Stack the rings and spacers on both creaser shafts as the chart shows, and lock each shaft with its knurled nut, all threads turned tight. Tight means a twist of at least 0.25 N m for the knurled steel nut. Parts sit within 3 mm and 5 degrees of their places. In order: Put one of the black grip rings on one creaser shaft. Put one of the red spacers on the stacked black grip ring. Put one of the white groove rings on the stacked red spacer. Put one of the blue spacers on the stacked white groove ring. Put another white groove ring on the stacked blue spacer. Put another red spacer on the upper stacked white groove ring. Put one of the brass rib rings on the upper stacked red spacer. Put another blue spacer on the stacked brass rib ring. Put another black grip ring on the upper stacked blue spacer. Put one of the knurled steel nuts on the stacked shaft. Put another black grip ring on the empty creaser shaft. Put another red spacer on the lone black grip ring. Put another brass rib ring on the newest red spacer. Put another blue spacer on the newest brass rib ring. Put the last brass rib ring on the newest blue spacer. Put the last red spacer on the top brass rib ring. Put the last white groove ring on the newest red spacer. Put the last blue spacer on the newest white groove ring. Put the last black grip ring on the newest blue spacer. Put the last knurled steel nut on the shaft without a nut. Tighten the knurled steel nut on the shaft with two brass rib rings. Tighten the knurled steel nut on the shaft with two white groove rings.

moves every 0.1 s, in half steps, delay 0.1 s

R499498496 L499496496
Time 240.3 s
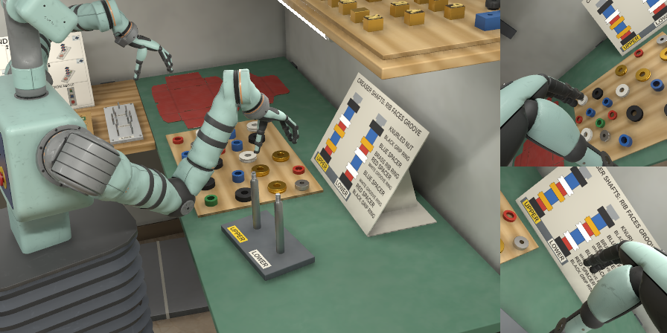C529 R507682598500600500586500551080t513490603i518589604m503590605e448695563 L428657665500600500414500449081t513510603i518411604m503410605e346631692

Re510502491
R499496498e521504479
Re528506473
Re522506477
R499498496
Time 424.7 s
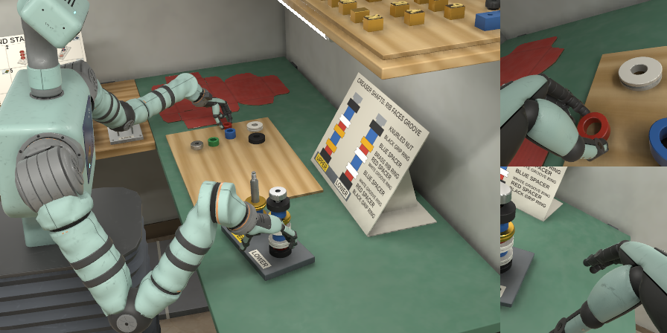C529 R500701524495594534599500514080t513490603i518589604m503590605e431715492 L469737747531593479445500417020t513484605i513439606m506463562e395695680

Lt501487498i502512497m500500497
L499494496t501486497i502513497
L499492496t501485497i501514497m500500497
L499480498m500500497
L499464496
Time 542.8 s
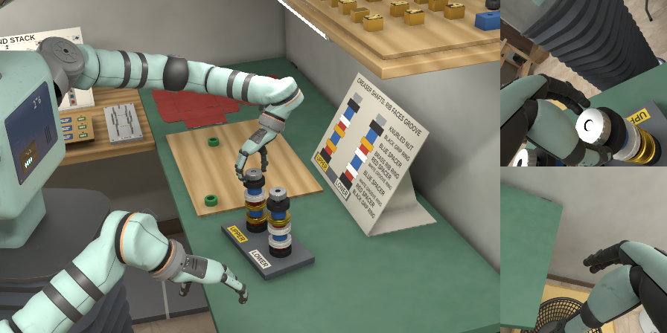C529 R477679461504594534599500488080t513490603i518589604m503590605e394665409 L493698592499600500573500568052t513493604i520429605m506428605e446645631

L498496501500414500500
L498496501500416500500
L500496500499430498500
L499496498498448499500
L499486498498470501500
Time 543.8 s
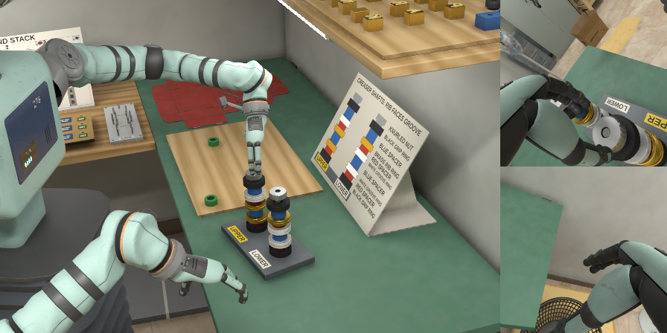C529 R477679461504594534599500488080t513490603i518589604m503590605e394665409 L494690591500600500494500600052t513493604i520429605m506428605e431643646

L533492428
L539496420
L538498424
L531502435
L518516455
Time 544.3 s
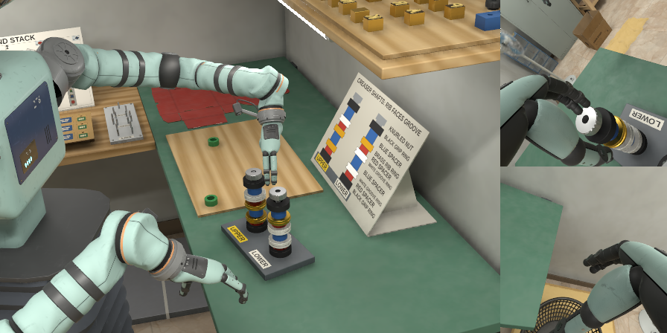C529 R477679461504594534599500488080t513490603i518589604m503590605e394665409 L504688572499600500494500600052t513493604i520429605m506428605e444645633

L508528477
L502530493
L498524501499496498500
L498512501499476498500
L498502501502450499500
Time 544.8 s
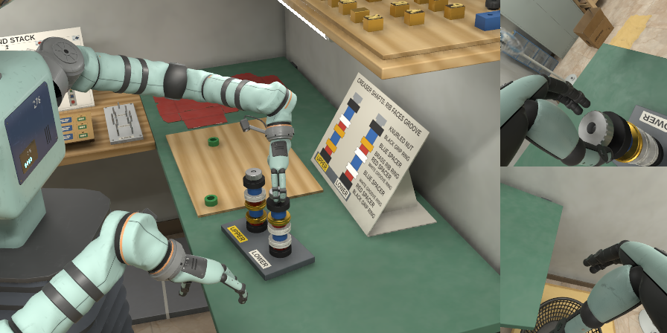C529 R476679461504594534599500488080t513490603i518589604m503590605e394665409 L507695565499600500493500600052t513493604i520429605m506428605e446649627

L499498502502424499500
L499498502499406498500
L498496501499400498500
L498496501500396500500e492514500
L501496502499396498500
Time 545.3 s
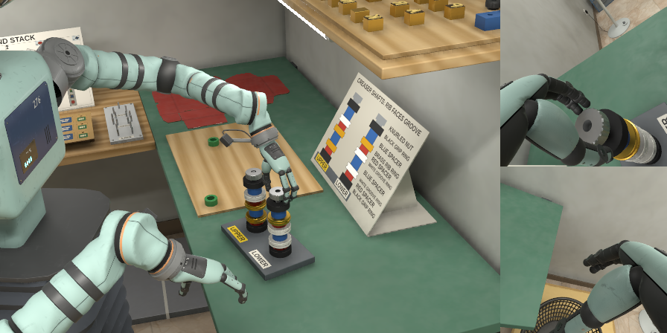C529 R476679461504594534599500488080t513490603i518589604m503590605e394665409 L507696566499600501428499569052t513493604i520429605m506428605e441648635

L501496502499396498500
L501498502502394499500
L501496504502394499500
L499496502502396499500
L497496503502400499500
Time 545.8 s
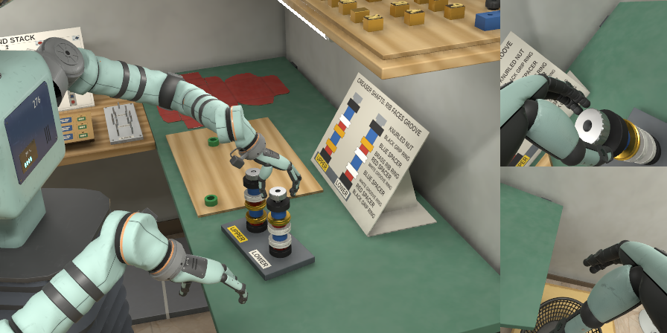C529 R477679461504594534599500488080t513490603i518589604m503590605e394665409 L507696566499600499403499476052t513493604i520429605m506428605e444656624

L497498503504416499500
L496498501504438501500
L496496501502466501500
hold
hold
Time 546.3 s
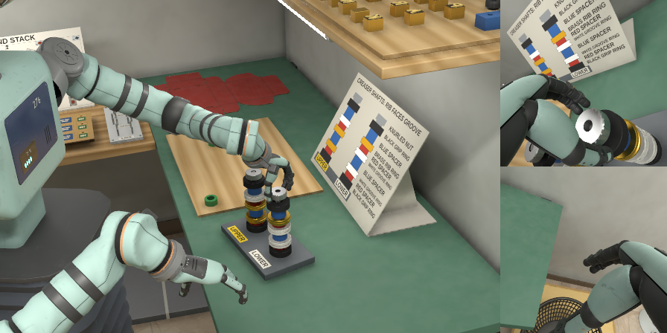C529 R477679460504594534599500488080t513490603i518589604m503590605e394665409 L507696566500600500440500420052t513493604i520429605m506428605e448664607

hold
L498498501
Lt500497500i500503500m500503500
L498498501t500495500i500505500m500505500
L499498502500502500500t500495500i500505500
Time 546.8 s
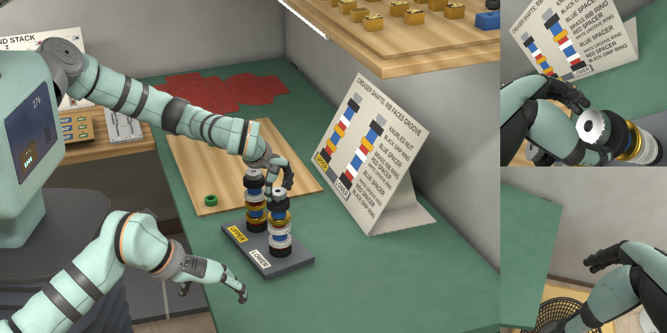C529 R476679461504594534599500488080t513490603i518589604m503590605e394665409 L507696566500600500440500420051t513493604i520429605m506429605e448664606

Lt500495500i500505500m500505500
Lt500496500i500505500m500505500
Lt500501500i500505500m500505500
Li500505500m500504500
Li500505500m500505500
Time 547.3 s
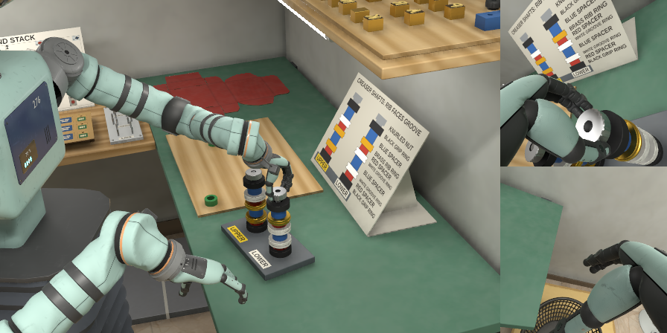C529 R476679461504594534599500488080t513490603i518589604m503590605e394665409 L507696566500600500439500421038t513488605i520437605m506437605e448663607

L498498501500504500500i500505500
L498498501500522500500i500499500m500504500
L498496501500546500500t500496500i500502500m500501500
L498498499498572501500t500491499i500504499m500502499
L498498499498592501500t500490499i500505499m500503499
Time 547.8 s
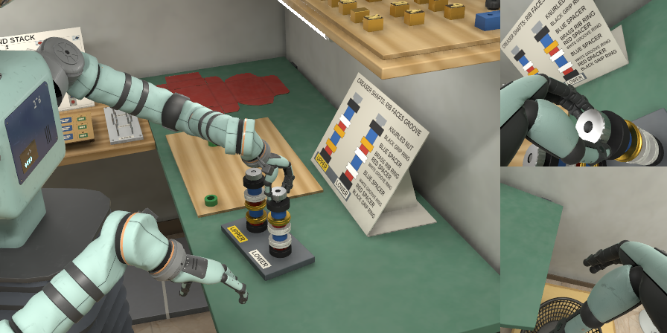C529 R477679461504594534599500488080t513490603i518589604m503590605e394665409 L508696567500600501426500433037t513489605i520439606m505440605e447662611

L498498499500600500500i499505499m500504499
L498496501498602501500t500491499i499505499m500505499
L496496501498602501500t500490499i499506499m500506498e479458563
L496498499498602501500t500489499
L496498501498602501500
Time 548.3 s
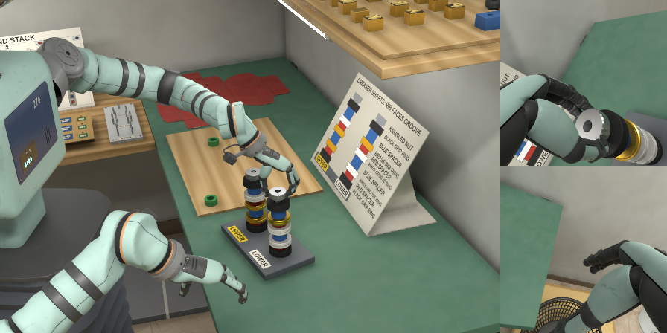C529 R476679461504594534599500488080t513490603i518589604m503590605e394665409 L507696566500600501402499520034t514486605i520440606m505440605e441652631

L496496501498602501500t499490498
L496496501498602501500
L498498501499600502500
L498496501499602502500
L496496501499602502500
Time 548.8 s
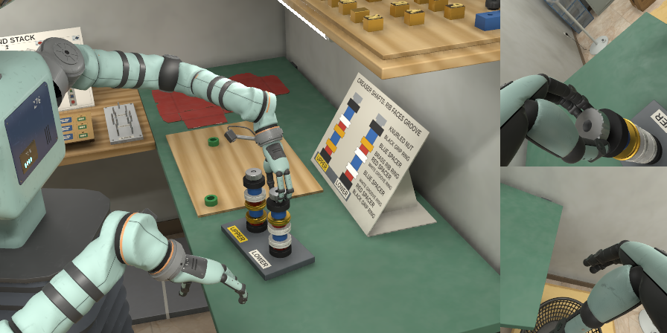C529 R476679461504594534599500488080t513490603i518589604m503590605e394665409 L507696565500600501461499592033t514486604i520440606m506440605e443646632

L496496501498602501500
L496496501498602501500
L496496501501602502500
L496496501502600501500
L496496501502584499500
